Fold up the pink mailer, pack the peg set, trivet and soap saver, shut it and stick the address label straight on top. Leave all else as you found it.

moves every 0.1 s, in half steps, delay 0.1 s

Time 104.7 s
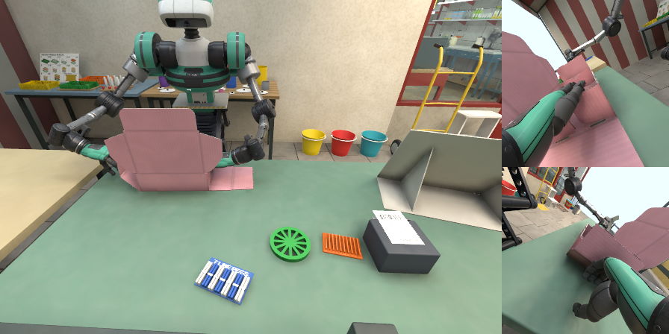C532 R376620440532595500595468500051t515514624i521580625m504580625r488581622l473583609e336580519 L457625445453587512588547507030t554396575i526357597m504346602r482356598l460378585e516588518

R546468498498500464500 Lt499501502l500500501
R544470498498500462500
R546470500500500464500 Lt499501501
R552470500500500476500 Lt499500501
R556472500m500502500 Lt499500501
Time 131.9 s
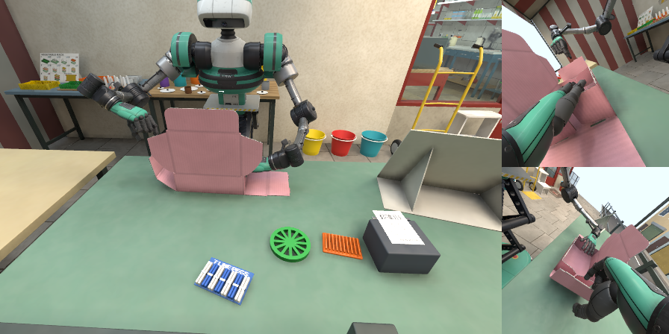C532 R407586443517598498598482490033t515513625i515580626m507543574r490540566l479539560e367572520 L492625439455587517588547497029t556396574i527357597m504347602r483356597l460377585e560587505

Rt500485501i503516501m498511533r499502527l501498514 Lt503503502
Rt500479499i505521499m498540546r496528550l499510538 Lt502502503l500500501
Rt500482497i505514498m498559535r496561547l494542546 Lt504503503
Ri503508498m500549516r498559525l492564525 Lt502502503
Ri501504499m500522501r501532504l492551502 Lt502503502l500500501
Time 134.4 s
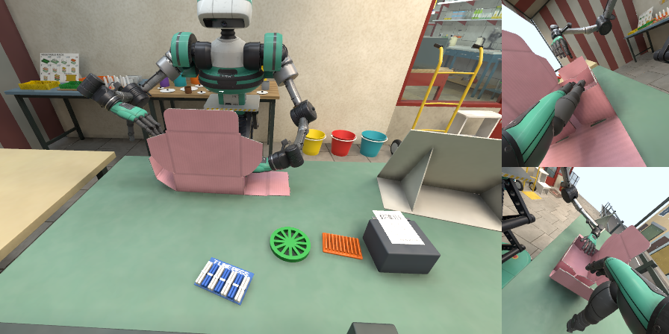C532 R407586443517598498598482490096t515488623i521605625m504607625r487607622l472604602e367572520 L492626439455587518589546497029t555396574i527357597m504347602r483356597l459375580e560586504

Ll500500501
Ll500501502
Lt503502502l500501503
Ll500501503
Ll500502503
Lt503502502
Ll500501501
Lt503503502l500501501
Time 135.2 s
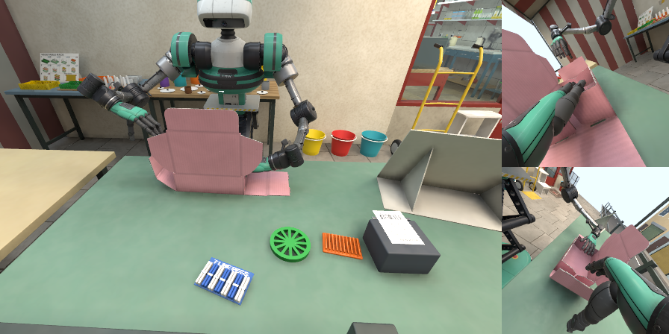C532 R407586443517598498598482490096t515488623i521605625m504607625r487607622l472604602e367572520 L492625439455587517588546497029t556396574i527357597m504347602r483356597l460376583e560587504

Lt503503502l500502503
Lt503503503
Lt502502503l500501502
Lt502502503
hold
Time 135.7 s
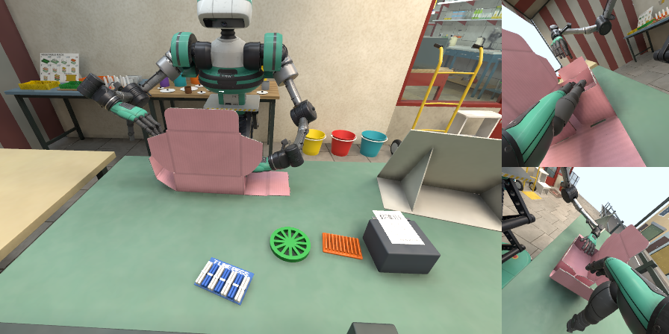C532 R407586443517598498598482490096t515488623i521605625m504607625r487607622l472604602e367572520 L492625439455587517588546497029t556396574i527357597m504347602r483356597l460377585e560586504

R496504498t500509502i500497501m500497500r500497500l500498501 Lt503503502
R472518501499500492500t500514502i500491501m500491500r500492500l500494503 L502522504
R448534503498500484500t500516501i500488501m500488500r500489500l501492504 L502524504t503503502
R454558504498500478500t500512500i500490500m500488500r500489500 Lt502502503l500501500
R478574500498500476500t500511500i500491499m500488500r500489500l500495502 L501524506l500501500
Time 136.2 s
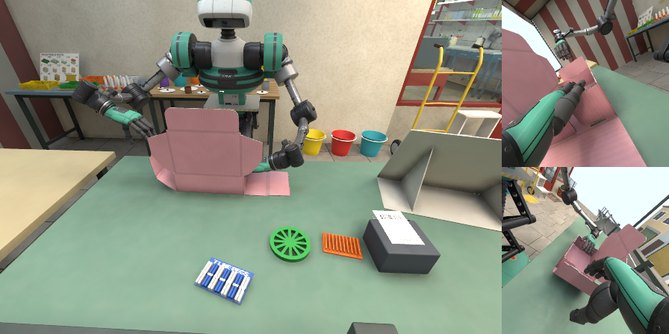C532 R401591444525597497596475490076t515503625i521593626m504596625r487597622l472598606e367572523 L492625439455587517588547497029t555396574i527357597m504347602r483356597l460377585e560586504

R512578497499500470500t500507500i500491500m500488500r500489500l500494503
R535570493497500466500i500496500m500494500r500494500l500492503 Lt503503503l500501501
R558558493496500462500t500509500i501500500m500501500r500496500l500492502
R568546492496500460500t500501500i500499500m500498500l500496501 Lt503503503l500500501
R573540491496500460500i500496500m500496500r500496500l500496500 Ll500500501
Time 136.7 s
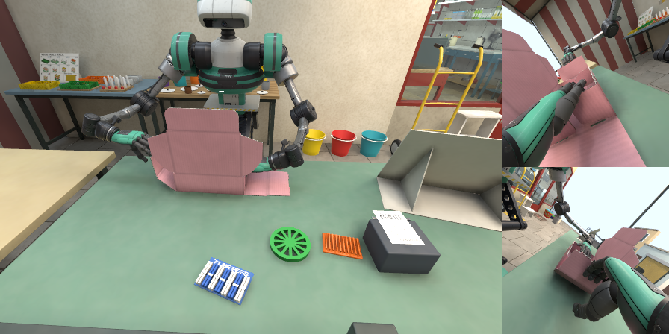C532 R408607443552585495585448491055t515515625i521585626m504585625r487585622l472586610e373581526 L492626439455587517588547497029t557396574i527357597m504347602r483356597l460378585e560587504

R573534491495500466500t500497500 Lt502503503
R575508491499500486500t500503500i500499500m500499500 Lt502504504l499500500
R573482491501500508500t501511499i500497500m500498500 Lt501503504l499500500
R550480493501500514500t500499500i500497500m500499500
R520488496t500496500 Lt502503503
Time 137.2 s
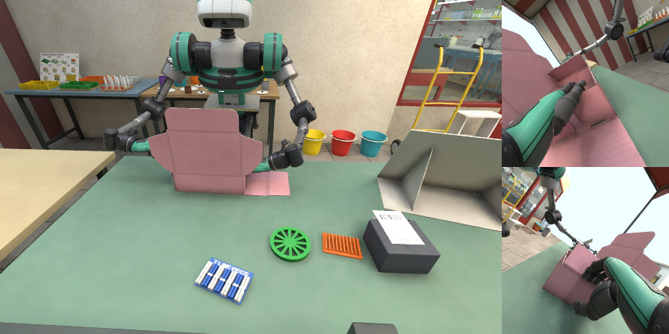C532 R427609442563577494577437492044t515520624i521578625m504579625r487581622l472583610e383589525 L491625439455587517588547497029t556397575i527357597m504347602r483356597l460377585e560587504

Ri500504500m500503500
Ri500505500
Ri500506500m500504501 Lt504503503l500501501
R504502498500500502500i500506500 Lt505503502
R510504495501500506500i500507500m500504501 Lt504503502
R515506493503500508500 Lt501502503
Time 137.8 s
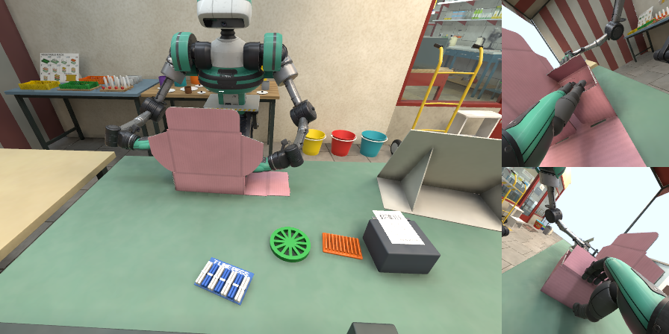C532 R427608442562578493578438492049t515514624i521577625m504578625r487581622l472583610e382589526 L491625439455587517588547497030t556397575i527357597m504347602r483356597l460377585e560587504

R518512494503500508500i500508500m500505501
R514518497501500508500i500509501
R512526497501500508500i500510501m499504501 Lt499502503
R514532497503500508500m499504501 Lt500502503
R516536496503500512500i500509501 Lt499502503l500501501
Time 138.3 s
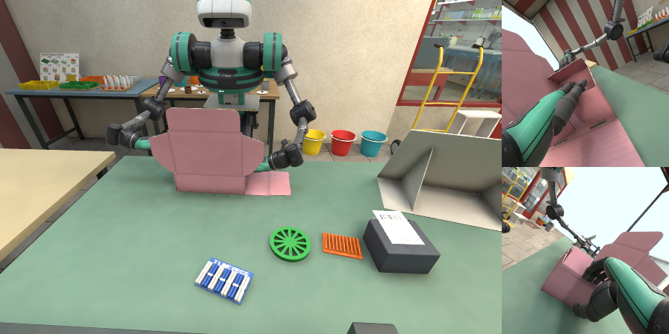C532 R428609441558581493581441492051t515514624i521578624m504580625r487581622l472583610e382588525 L491625439455587517588547497030t557397574i527357597m504347602r483356597l460377585e560586504

R520536496504500516500m500502501
R530526495505500528500i500505501m500499501 Lt499502503
R540518494508500539500i500500501m499499503 Lt502502503
R540520494508500539500i500496501m499502506
R534526495507500535500i500494500 Lt501502502
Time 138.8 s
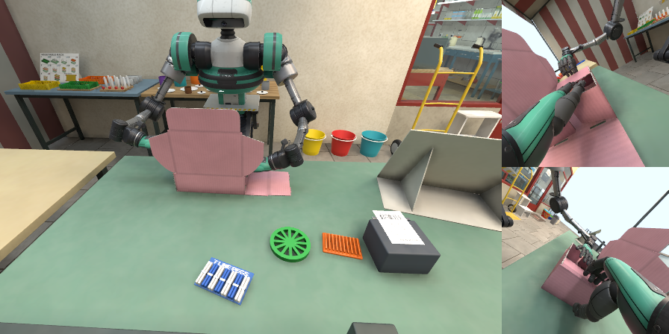C532 R432609441547588493587452492052t515514624i521587626m505575620r487581622l472583610e382587524 L491625439455587517588546497029t555396575i527357597m504347602r483356597l460378586e560586504

R528530495509500531500i500494499m498514510 Lt498502503
R528534495509500531500m498520511
R528542495509500535500m498522512 Lt499502504
R530552495510500539500m498525513 Lt502502503
R524562496510500539500m498536514
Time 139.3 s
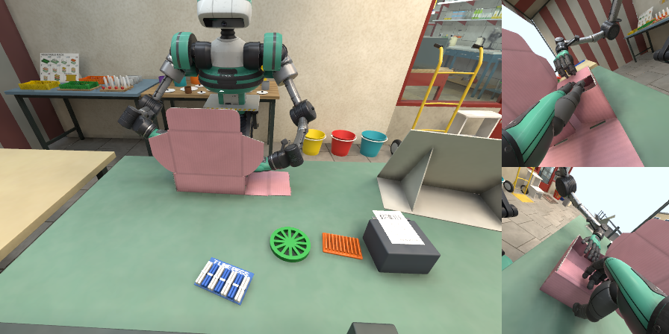C532 R437608440525597495596475490040t515514624i521580625m505558615r487581622l472583610e381584520 L491625439455587517589546497029t553396575i527357597m504347602r483356597l460378586e560586504

R514566497509500535500m497542517 Lt499502503
R506568497508500525500m498540522 Lt499502502l500499500
R496552496505502514500m499524504 L502524502t498501503
R494524499m501495499 Lt500501503
Rm501488498 Lt498501503l499500500
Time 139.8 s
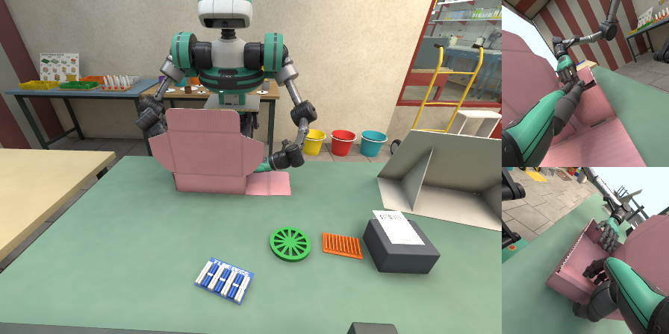C532 R440618440502600499599498490060t515514624i521583625m503594628r487582622l472583610e384584516 L492625439454587517588547497029t553396575i527357597m504347602r483356597l460376584e561587505

R494514499502500504500i500495501m501486498r500498500 Ll500501501
Lt498501502l500501500
R492512499i500494501m501493499 Lt496501503
Ri500494500m501493499r501498500 Ll500500501
Ri500495500r501500500 Lt497501503l500501502
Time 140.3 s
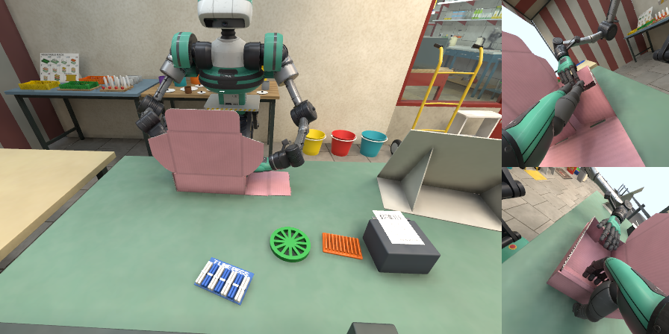C532 R440620440501600500599499490053t515513624i521581626m504582626r487581622l472583610e384584516 L492626439454587517588547497028t552395574i527357597m504347602r483356597l460377585e560587505

Rm500496499 Lt498501503l500501502
Rr500501500 Ll500501500
Ri501497499 Ll500500499
Rm500498500 Lt497500503
Ri500498499m500499500 Ll500501501
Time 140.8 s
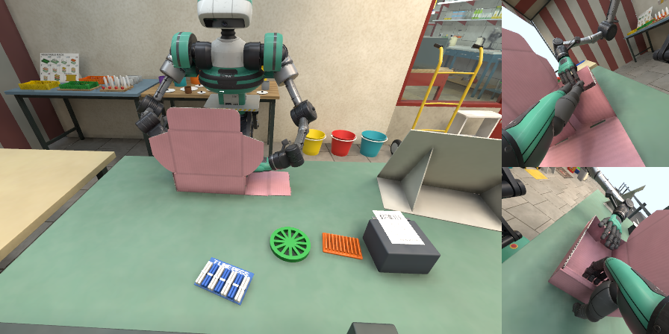C532 R439620440500600500599500490050t515514624i521579626m504579625r488581622l472583610e384584516 L492626439454587517588547497028t551395574i527357597m504347602r483356597l460377585e560587505

R498502496496500500500t500504500r500496500l500497500 Lt498501503l500500501
R503504494486500501500t500505500i500499500m500501500r500495500l500496500
R505506493476500502500t500505500i500500501r500495500l500496500 Ll500501501
R504506496472498503500t500504500r499495500l500496500e481504530 Lt500502503
R502504496472498503500t500504500r499495500l500496500 Ll500501501
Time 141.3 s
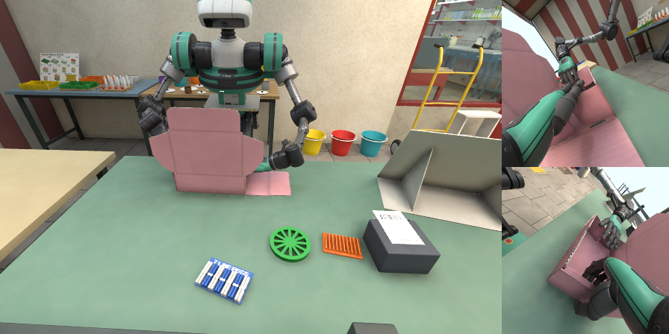C532 R440621440499600491599500489046t515518624i521579625m504580625r488576622l472580610e383585519 L492626439454587517588547496028t553395574i527357597m504347602r483356597l460377585e560587505

R500504496472500503500t500504500i500499499r500498500l500496500 Lt501502503
R498504496472500503500t500504500r500501500l500496500 Lt500502503
R497502494470500503500t500504500l500496500 Lt500502503
R495502494470500503500t500504500i499500500l500496500
R496504496470500503500t500504500l500495500 Lt499502503
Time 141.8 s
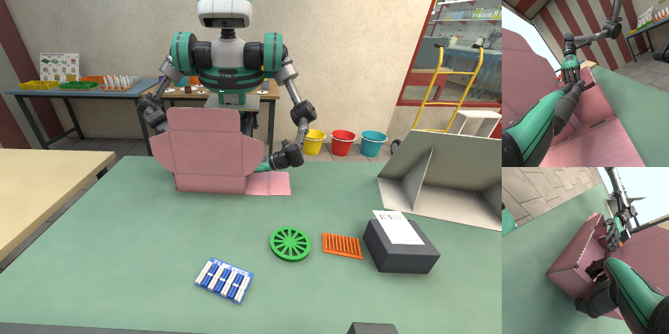C532 R440621438497594466599499490041t515524624i521580625m504580625r487574622l472573610e378586527 L492626439454587517588547497028t554395574i527357597m504347602r483356597l460377585e560586505

R494504497470498503500t500508498i500494500m500498500l500505500 Lt498502503
R493504495472498503500t501521493i500486499m500494499r500498499 Lt497501504
R493502495474500502500t503533486i500478496m500490498r500497499
R496502496t503530486i499481496 Lt497501503
R500500498t502528487i499485496m500491498r501496499l500498500 Lt498502503
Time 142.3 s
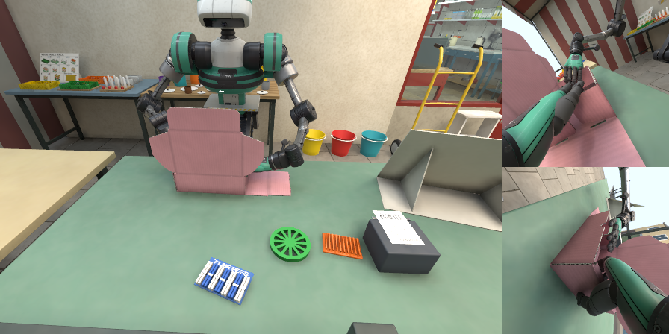C532 R437621437495582443599499490021t517536622i521570624m504574624r487573621l472576610e374587536 L492625439455587517588547497028t553395574i527357597m504347602r483356597l460377585e560586505

R502500498t503525489i500490498m500493499r501496500l500494500
R504500500i500491497m500494499
R502498500t503523489i500488496m500495499r500497500l501494500 Lt500502503
R502498500i499486496r500497500l501496500 Ll499500500
R500498500m500494499r500497500l500496500
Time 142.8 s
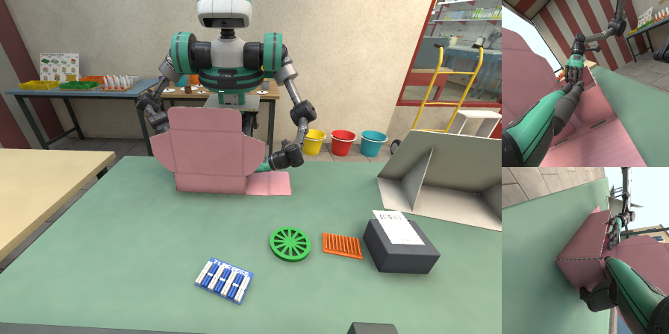C532 R435621437495581441599499490004t516545620i521563623m504565623r488568621l472570610e373586538 L492625439454587517588547497028t552395574i527357597m504347602r483356597l460377585e560586505

R498500500t503522489i499485495r500497500
R496498500i500484494m500493498r500497499l500498500
R494498501t502515493i500487496m500494498
R494496499t502517492i499486496m500493498 Ll500501501
R494496497t502521489i499484494m501492497
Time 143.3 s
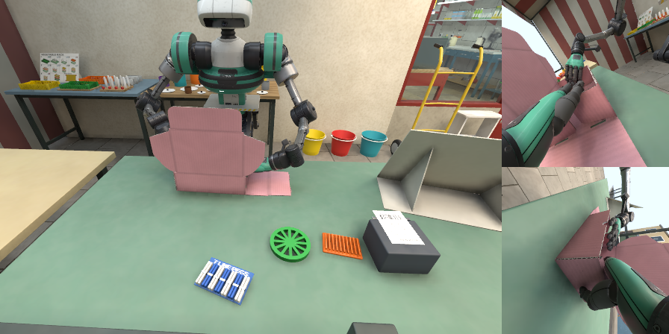C532 R435620437495581442599499490004t516546621i521564624m504565624r488566621l472566610e372586538 L492625439454587517588547497028t552395574i527357597m504347602r483356597l460377585e560586505

R494496497t502523488i499482493m501491496r500497499l500497499 Lt501501503
R494496497t502522488 Ll501500500
Ri499481493m500490496r500496499 Lt498501503
hold
Rm500490496 Lt497502503
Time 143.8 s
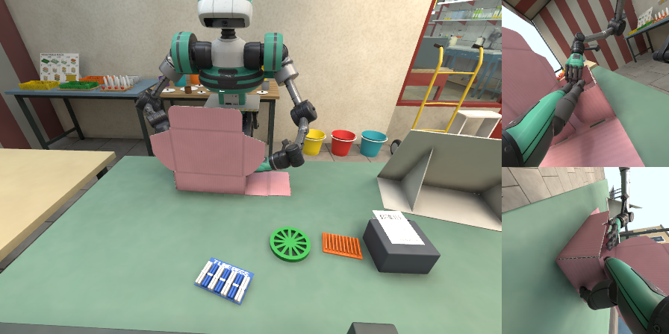C532 R435620437495581442600499490003t516546621i521564624m504565624r488566621l472565609e372585538 L492625439454587517588547497028t554395574i527357597m504347602r483356597l461377585e560586505

hold
Rt502519490i500483494 Ll499500500
R495502494t501516493i500485495m500491497
R497508494t501514494i500486495r500497499l500498500 Lt501502504
R498512496t500513495i499487496m500492497 Lt503503503l499501501
R498514496i499488496l500499500 Lt501502503
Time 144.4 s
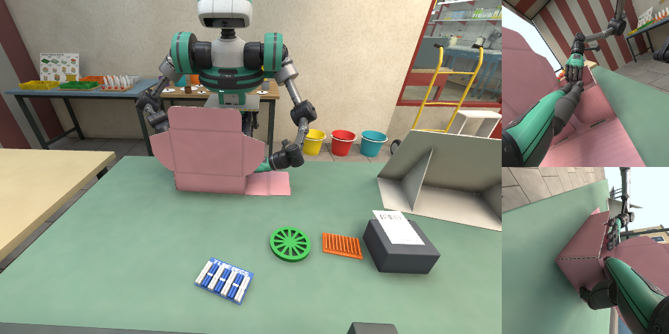C532 R435620437495581442600499490004t516545622i521564624m504564624r488565621l472565609e372586538 L492625439454587517588547497028t551395574i527357597m504347602r483356597l460377584e560586504

R498514496r500498500 Lt500502503l500501501
R498518496500500500500t500513494r500499500
R497522494t501513495
R495524494r500498500
R496524496i500490497l500499500 Lt501502503
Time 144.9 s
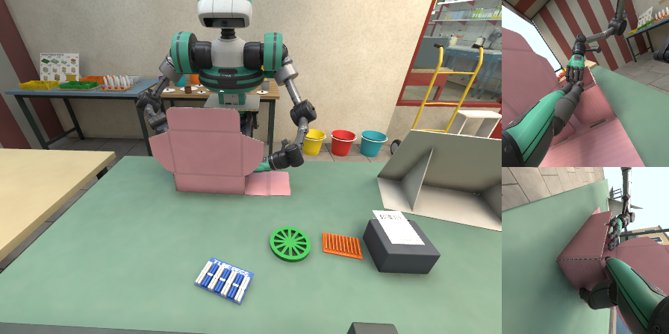C532 R435622437496580441600498490004t515544622i520563624m504563623r488564621l472564609e373586539 L492625439455587517588547497028t551395574i527357597m504347602r483356597l460377585e560586504

R496524496 Ll500500501
Rt503519491m501497500r500498500 Lt501502503
Lt500501503
Ll500503503
Ll501503503
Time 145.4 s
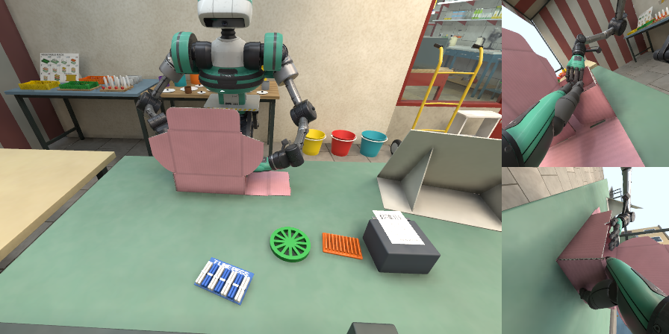C532 R435622437496581441599498490004t514544622i521562624m504563624r487564621l472564609e373586539 L492625439455587517588547497028t551395575i527357597m504347602r483356597l460377585e560586504

R496524496 Ll500502502
R496528496 Lt500502502l500499499
R496530496 Ll500498498
R496532496 Lt500502502
R496534496 Lt499501502l500499498
Lt499501502
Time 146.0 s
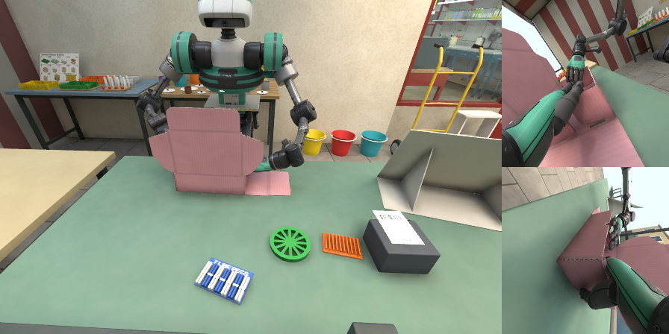C532 R435622437495581441599498490004t514544622i521562624m504563624r487564621l472564609e373586539 L492625439454587517588547497028t550395574i527357597m504347602r483356597l461377586e560586504

Lt499500502l499500499
hold
hold
Lt500502503
R496536496 Lt501503503
R496546496
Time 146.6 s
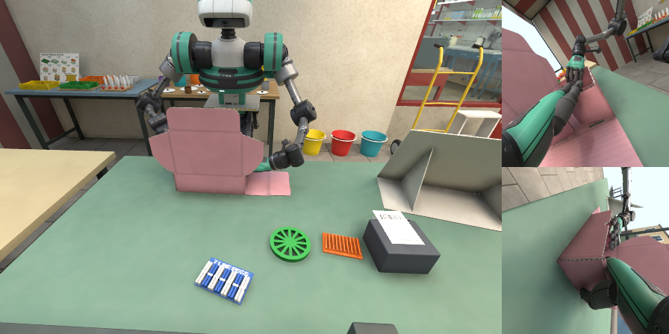C532 R435622437495581442599498490004t513544622i521562624m504564624r487564621l472564609e373586538 L492626439454587517588547497027t550394574i527357597m504347602r483356597l460377584e560586504

R494554499500496504500 Lt500502504
R494554499500496504500
Lt500501503l501500501
Lt500502503
R494552497 Lt501503503
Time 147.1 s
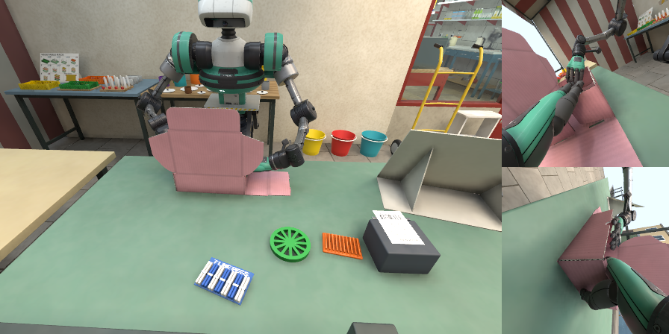C532 R435623437495582443599499490004t512543622i521562624m504563624r487563621l472564609e373586538 L492625440454587518588547497027t551394575i527357597m504347602r483356597l460376584e560586504

Lt502503503
Ll500501501
hold
R492550497t506524488i500488496m500495499r500496499l501498500 Ll500501501
R492546497t507527485i500486495m500494498 Lt502502502
R492540497t507528485
R492536497i499485495r501496499 Lt501502502
R492530497
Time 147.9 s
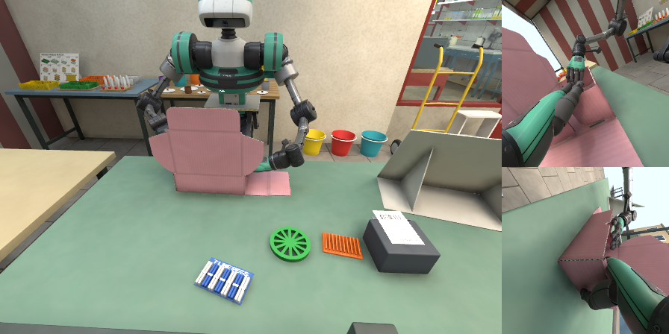C532 R435623437495582443599499490003t512544622i521562624m504563624r487563621l473563609e373586538 L492625439454587518588547497028t550395574i527357597m504347602r483356597l461377585e560586504

R492526497 Ll499500501
R492520497 Lt501501502
R492516497 Lt502502502
R492512497 Lt500501502l499500500
Ll500501501
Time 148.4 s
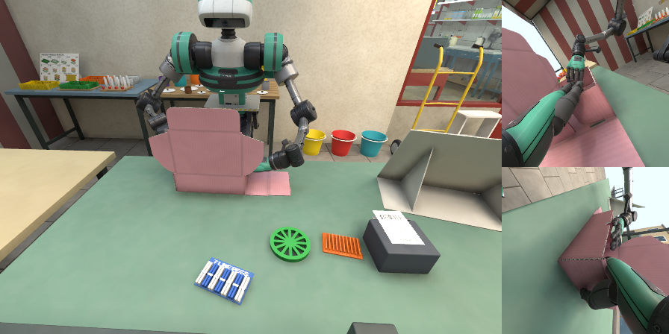C532 R435623437495582443600500490003t513544622i520563624m504563624r488563622l473563609e373586538 L492625439454587517588547497028t550395574i527357597m504347602r483356597l460377585e560587505

R490512497 Ll500501500
Ll500501501
Rt506528485i500483494m500492497r500495498l500497499
hold
hold
R492508497t506529484m500491497l500498500 Ll501500500
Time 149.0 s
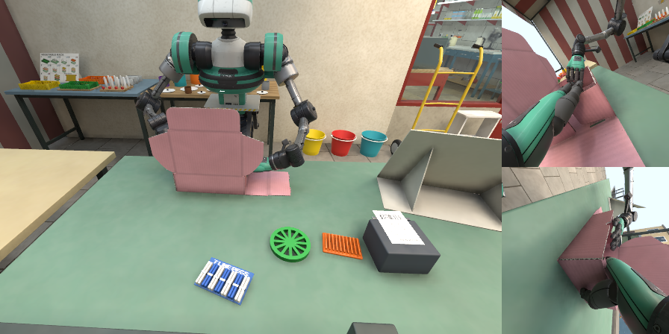C532 R435623437495582443600500491003t513545622i521563625m504564624r487563622l473563609e372586538 L492626439454587517588547497027t550394574i527357597m504347602r483356597l460377585e560586505

R492504497t506529483i499482493 Lt500502503
R492502497
R492498497i499481493l500497499 Ll499500500
R494496497
R496494498
hold
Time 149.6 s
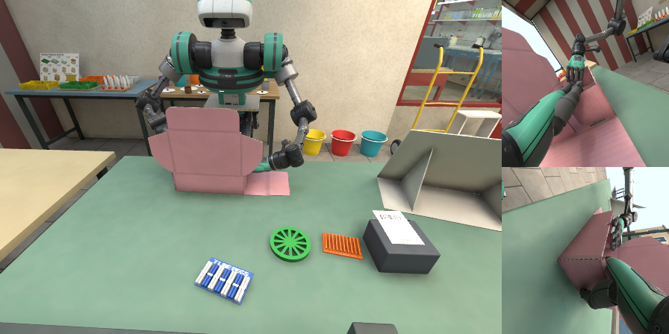C532 R434622437494582442600500491003t514544622i522563625m504563625r487563621l473562609e372585538 L492626439454587517588547497028t550395574i527357597m504347602r483356597l460376585e560586505

hold
R496500496
hold
Rt504529483i498483493l501498500
R499496494496500496500t504526486i498485494m500493497r501496499
R501492492495502494500t503524487i499486495r501497499
R501498490t503523488i500487495m500494497
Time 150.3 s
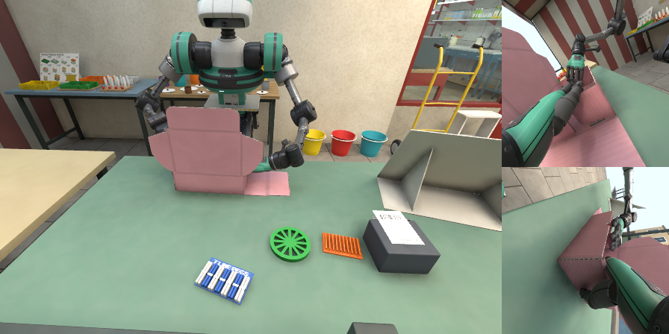C532 R434622437494581442600500491003t514544623i520562625m504563625r488563621l473563609e372585538 L492625439454587517588547497028t550395574i527357597m504347602r483356597l460376585e560586505

R501506492t502522489i500488496r500497499l500498500
R499512494t502522489i499489496 Ll500501500
R500514496t502521490m501495498
R500514496 Ll500501501
R500518496 Ll500502501
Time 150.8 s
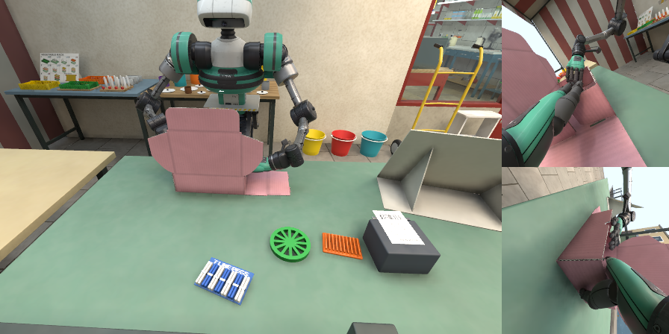C532 R434622437496581441599498490004t514543623i521562625m504563624r488563621l473563610e372586538 L492626439455587517588547497028t549395574i527357597m504347602r483356597l460377585e560586505

R500520496t502521490i500490497l500499499
Ll500502501
R500520496 Ll500499500
hold
hold
R500524496 Ll500501502
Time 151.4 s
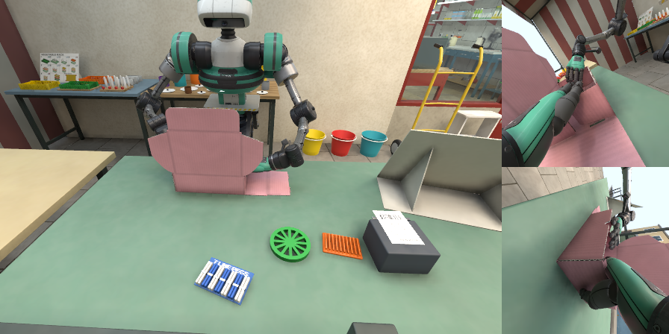C532 R434623437496581441599498490004t513543623i521562625m505563624r488563621l473563609e373586538 L492626439455587517588547497027t549394574i527357597m504347602r483356597l460378585e560586504

R500528496
R500530496t505520491 Ll500500501
Ll499500500
R500530496 Ll499500499
hold
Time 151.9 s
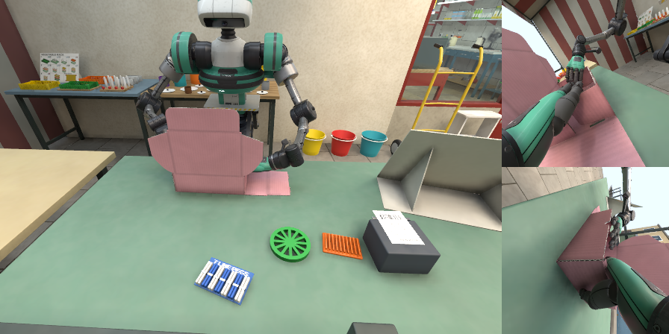C532 R434623437496581441599498489004t513543623i521561624m505562624r488563621l473563609e373586538 L492625439455587517588547497028t549395574i527357597m504347602r483356597l460378587e560586504

Lt501501502
Ll500498497
R500532498
R500542500498496502500 Lt501502502l500498496
R500550504500496504500 Ll500498496
R500552504500496504500 Ll500497495
R500554504 Lt502501502l499498495
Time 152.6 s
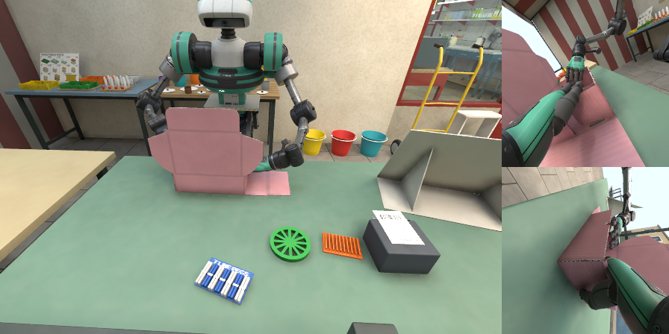C532 R435623437496581441599498490004t513542623i521561624m505562624r488562621l473563609e373586538 L492625439455587517588547497027t548394574i527357597m504347602r483356597l460379587e560586504

Lt503502502l499498495
Ll500500498
Ll500499498
Lt502502503
R498550502t507525488i499489496
R498546502t507530484i499486495m500494498r500497499 Ll500501501
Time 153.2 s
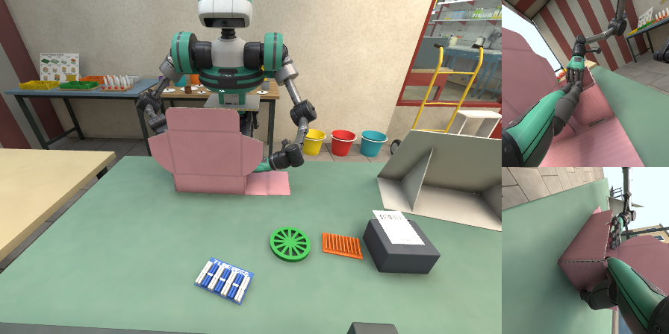C532 R435623437495582442599498490004t512542623i521561624m505562624r488562621l473562609e373586538 L492626439455587518588547497027t549394574i527357597m504347602r483356597l460376582e560586504

R498540502 Ll500501502
R496536502
R496530502i500486494e504508518 Ll500501502
R496524502
R494520503
R494514503 Ll500501501
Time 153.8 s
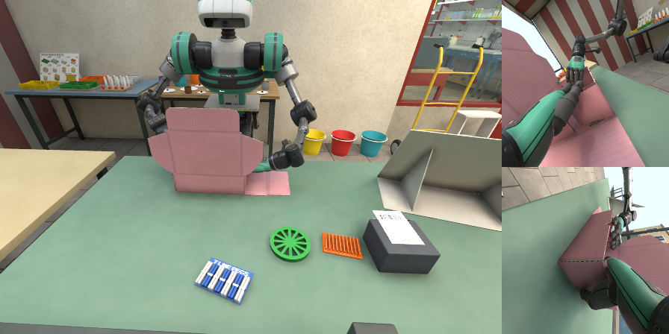C532 R435623437495582443599499490003t512543623i521561624m505562624r488562621l473562609e373586538 L492626439454587517588547497027t550394574i527357597m504347602r483356597l460377584e560587504

R494510503 Ll499499499
R494510503 Ll499499499
R492510503 Ll499499500
Lt500502504
Ll500502503
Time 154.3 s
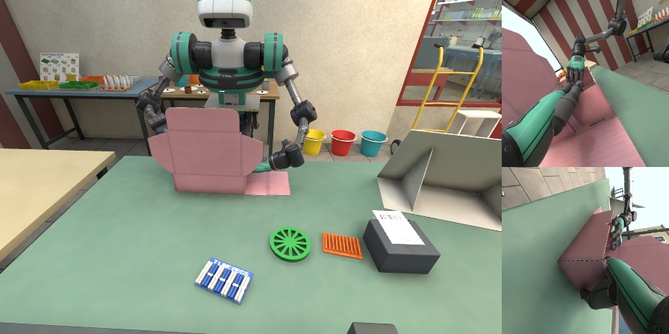C532 R434623437495582442600500490003t513543623i522562624m505562624r488563621l473563609e373586538 L492626439454587517588547497027t550394574i527357597m504347602r483356597l460376583e560587505

Ll501503504
Lt499502503
R494510501t506530483i498483493m500492496r500496499 Lt499502503l500502502
R494506501 Ll500503502
R496502500t506531482i499482493m500491496 Ll500502501
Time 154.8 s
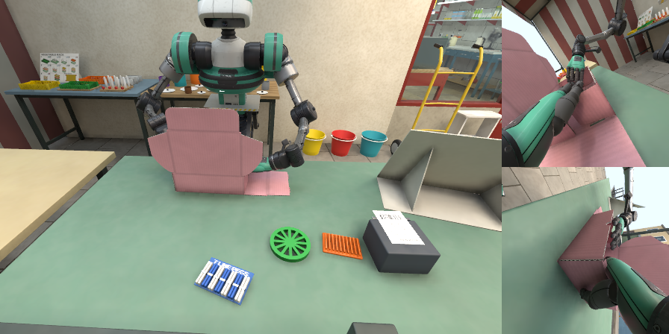C532 R434623437494582442600500490003t513544622i521562624m505562624r487563621l473563609e373586538 L492625439454587517588547497027t550395574i527357597m504347602r483356597l460379587e560587505

R496498500r501495499 Ll500499499
R496496498 Ll500499500
R496494498 Ll499500500
R496494496 Ll499499499
hold
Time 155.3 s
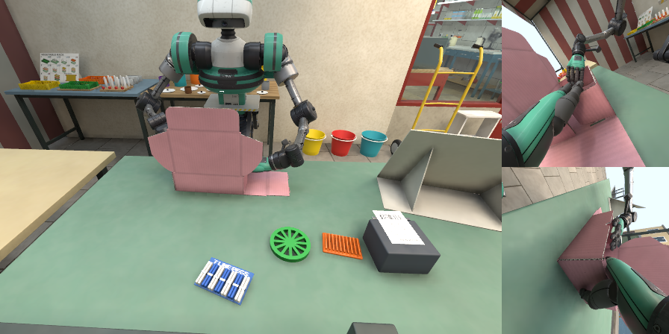C532 R434622438494581442600500491003t513543623i521562625m505562624r488562622l473562609e372586539 L492625439454587517588547497028t550395574i527357597m504347602r483356597l460379587e560587505

R496496496
Ll500499499
Ll500500499
Rt505530483i499484493m500492497r500495498 Ll500501500
R497494494496498496500t504527486i499485495m500493498
R499492492495498494500t503525487i499486495m500494498 Ll500501501
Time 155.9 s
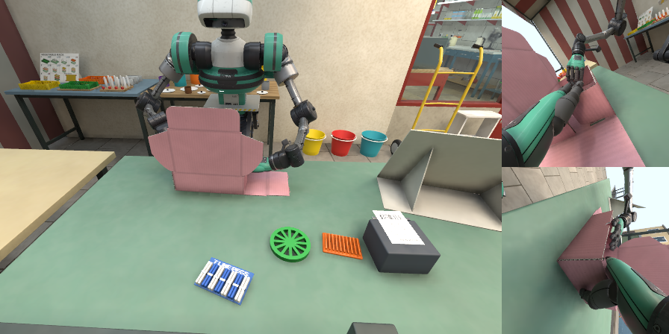C532 R434622438494581442600500490003t513543623i522562624m505562624r488562622l473562609e372586538 L492626439454587517588547497028t550395574i527357597m504347602r483356597l460377584e560586505

R499498492t503524488i499487496r500496499
R499506494496498496500t503524489i499489496m500495498
R500512496t502523489
R500514496
R500514498t502522489 Ll500501501
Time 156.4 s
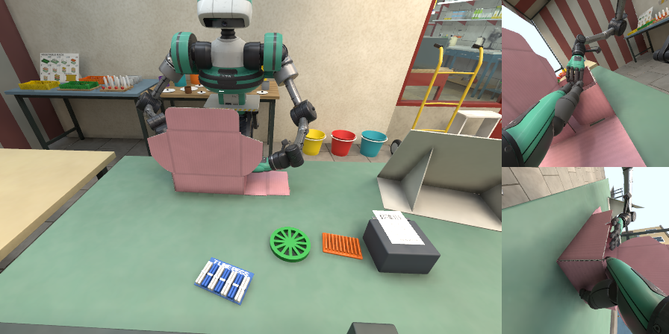C532 R434623437495581441600499490004t513542623i522561625m505562625r488562622l473562609e373586538 L492626439455587517588547497028t550395574i527357597m504347602r483356597l460378585e560586505

R500516498i499490496m500496498
hold
R500518498t502522490 Lt501501502l500500501
hold
hold
Lt501502503l500499500
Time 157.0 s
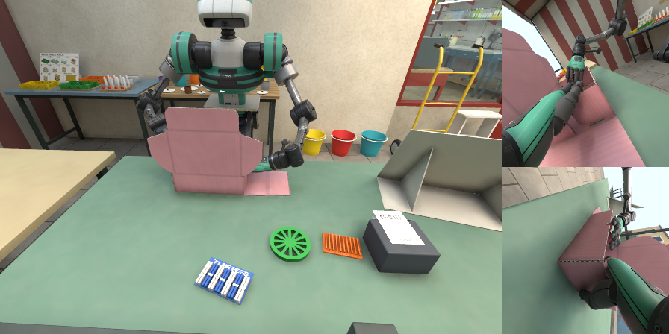C532 R434623437496581441599498490004t513542623i521561624m505562624r488562622l473562609e373586539 L492626439455587517588547497027t550394574i527357597m504347602r483356597l460377586e560586504

R500520496 Lt499502503
R500524496 Ll500501501
R500526498t505522490 Lt501502503l501503503
R498528498 Ll500499498
Ll499497496
